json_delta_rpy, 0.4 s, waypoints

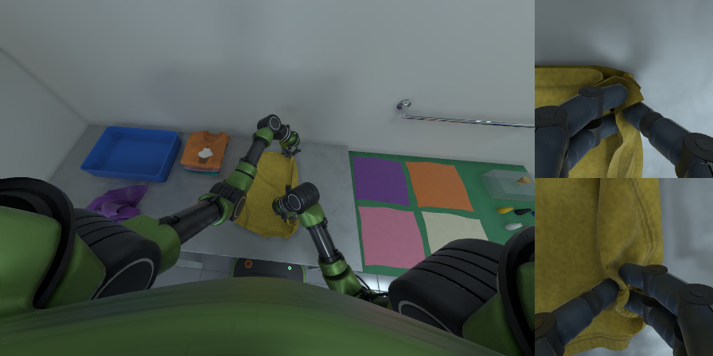R 322 -65 44, 5 -24 -97, -3 -97 24, 0, tips 0 -11 145, 12 5 147, -12 4 148. L 640 -66 30, 8 -19 -98, 4 -98 19, 0, tips 0 7 146, 12 -6 147, -12 -6 146. Base. Head 5 62. Camera 97 5 784, 47 4 -88, 9 -100 0

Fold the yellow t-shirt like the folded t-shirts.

{"right": {"position": {"x": -0.7, "y": 14.2, "z": -8.5}, "rotation": {"roll": -0.1, "pitch": 0.0, "yaw": 0.1}, "thumb": {"thumb_x": 0.0, "thumb_y": 15.0, "thumb_z": -6.7}, "index": {"index_x": 0.0, "index_y": -12.8, "index_z": -5.6}, "middle": {"middle_x": 0.0, "middle_y": -14.5, "middle_z": -6.9}}, "left": {"position": {"x": -0.5, "y": 10.3, "z": -2.4}, "rotation": {"roll": -0.4, "pitch": 0.0, "yaw": 0.1}, "thumb": {"thumb_x": 0.0, "thumb_y": -17.9, "thumb_z": -8.8}, "index": {"index_x": 0.0, "index_y": 14.2, "index_z": -6.6}, "middle": {"middle_x": 0.0, "middle_y": 12.4, "middle_z": -5.5}}, "base": {"forward": 0.1, "left": -0.1, "turn_left": 0.0}}
